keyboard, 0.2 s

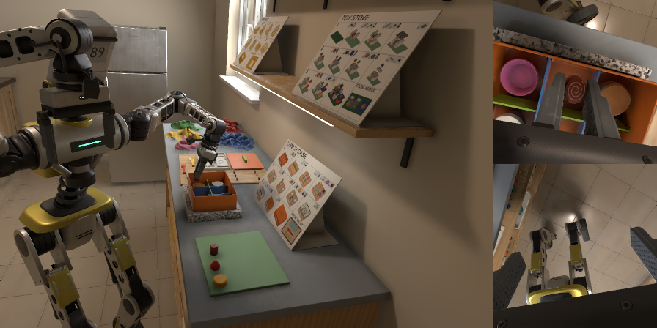R -310 244 638, 0 100 0, -57 0 -82, 110. L -159 556 1249, -32 94 -10, -29 0 96, 21. Base. Camera 697, 3 37 93, 100 -7 0

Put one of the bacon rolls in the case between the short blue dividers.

L> f1 w1 x1
